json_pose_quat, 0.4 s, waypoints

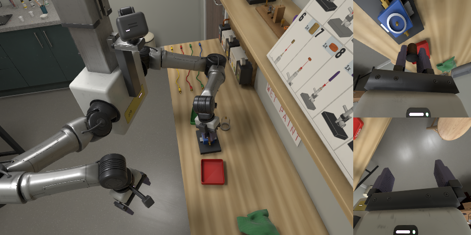R 288 -429 240, 13 9 -99, -19 -98 -11, 94. L 449 -37 114, 17 -12 -98, 94 -28 19, 26. Base. Camera 579 -699 978, -26 62 -74, 95 29 -9
{"right": {"position": [0.288, -0.429, 0.240], "rotation": [0.049, -0.992, 0.099, -0.061], "gripper": 0.094}, "left": {"position": [0.449, -0.037, 0.114], "rotation": [0.096, 0.800, 0.591, 0.032], "gripper": 0.026}, "base": [0.000, 0.000, 0.000]}

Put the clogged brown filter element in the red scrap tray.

{"right": {"position": [0.288, -0.429, 0.241]}, "left": {"position": [0.478, -0.124, 0.101], "rotation": [0.100, 0.827, 0.552, 0.030], "gripper": 0.000}}
